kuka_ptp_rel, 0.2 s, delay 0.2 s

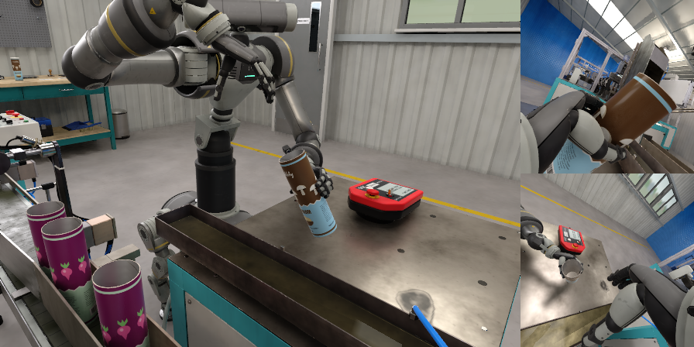R joints 105 82 -60 103 109 -81 -20, 548 -366 436, 0 0 -100, 71 70 0, 81, tips 13 -11 103, 18 89 104, 3 89 105, -11 90 102, -24 88 86. L joints 48 9 -62 92 -54 -20 146, 600 -202 209, 24 -95 -19, -91 -15 -39, 58, tips 12 -4 105, 17 -74 105, 3 -75 105, -11 -75 102, -24 -74 91. Torso joints 194. Camera 1017 -842 530, -62 70 -35, 74 67 2

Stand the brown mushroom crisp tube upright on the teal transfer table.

R: PTP_REL {A1 -0.03, A2 0.10, A3 0.00, A4 0.06, A5 0.05, A6 0.03, A7 -0.04}
L: PTP_REL {A1 -1.64, A2 -0.90, A3 1.34, A4 -0.89, A5 1.77, A6 0.67, A7 4.14}
L: GRIP(43.0)
